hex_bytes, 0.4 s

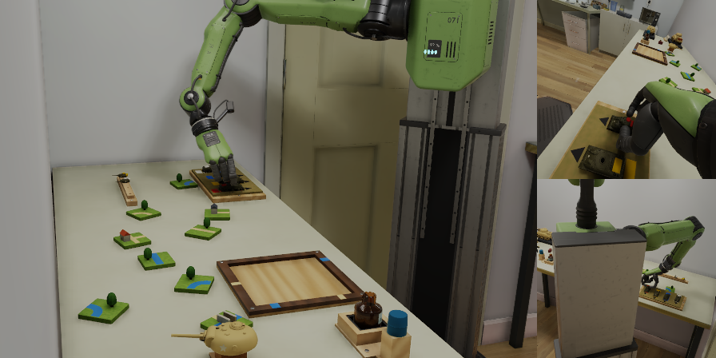R -78 431 1491, 28 95 10, 26 2 -96, 11, tips 18 29 107, 18 64 108, 6 45 65, -10 42 58. Base. Camera 463, 1 27 96, 100 -3 0

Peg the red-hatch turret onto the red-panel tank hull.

8318187A97DA85F7D4F3C80083C8018017B77FF8007F584B8017FE848800800800
